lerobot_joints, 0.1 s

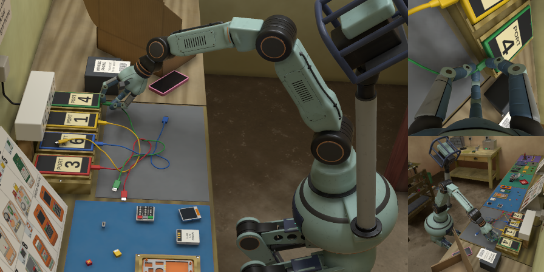R joints 19 16 86 27 33 24, 654 -154 42, 58 1 -82, 41 -86 28, 14, tips 0 -8 147, 25 14 146, -7 4 147. Torso joints 20. Base. Camera 556 1529 1227, -9 -79 -61, -99 5 9
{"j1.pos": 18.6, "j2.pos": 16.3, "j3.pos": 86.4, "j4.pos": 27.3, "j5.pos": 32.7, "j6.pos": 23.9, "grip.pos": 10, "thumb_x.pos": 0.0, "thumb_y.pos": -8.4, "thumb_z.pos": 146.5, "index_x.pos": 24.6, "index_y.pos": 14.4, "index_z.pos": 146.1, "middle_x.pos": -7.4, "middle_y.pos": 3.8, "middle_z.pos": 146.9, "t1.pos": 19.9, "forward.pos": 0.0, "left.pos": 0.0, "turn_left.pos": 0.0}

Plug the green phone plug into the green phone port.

{"j1.pos": 18.6, "j2.pos": 16.2, "j3.pos": 86.5, "j4.pos": 27.4, "j5.pos": 32.5, "j6.pos": 23.8, "grip.pos": 0, "thumb_x.pos": 0.0, "thumb_y.pos": 1.7, "thumb_z.pos": 141.5, "index_x.pos": 15.7, "index_y.pos": 9.3, "index_z.pos": 142.4, "middle_x.pos": 4.5, "middle_y.pos": -1.9, "middle_z.pos": 140.5, "t1.pos": 19.9, "forward.pos": -0.1, "left.pos": 0.0, "turn_left.pos": 0.0}
